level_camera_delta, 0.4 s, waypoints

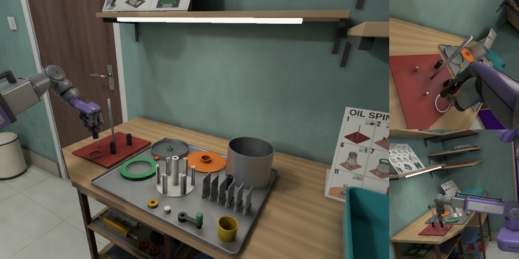R -384 366 845, 1 100 -1, 100 -1 2, 13, tips 15 32 122, 24 61 123, 6 58 123, -8 29 64, -17 31 56. Base. Camera 484, 1 39 92, 100 -3 0

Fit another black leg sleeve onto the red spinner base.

R488522536500495501488t501515495i499494499m500493497r500499499l501500501 B500500500
